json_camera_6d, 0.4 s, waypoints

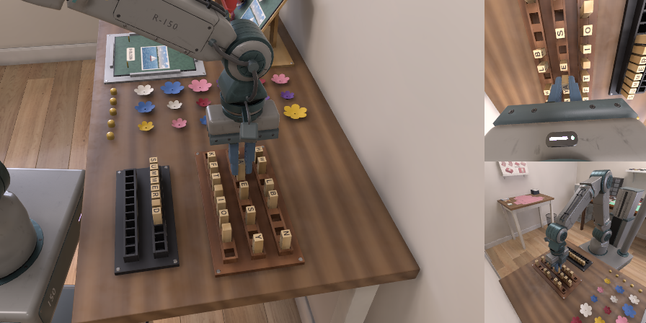R -2 8 789, -2 74 68, -98 11 -15, 13. Camera 611, 3 -73 -68
{"arm": {"position": [-0.002, 0.008, 0.789], "rotation": [0.182, 0.667, -0.722, -0.983, 0.109, -0.147], "gripper": 0.013}}

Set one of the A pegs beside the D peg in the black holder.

{"arm": {"position": [-0.039, 0.001, 0.740], "rotation": [0.181, 0.668, -0.722, -0.983, 0.108, -0.146], "gripper": 0.000}}
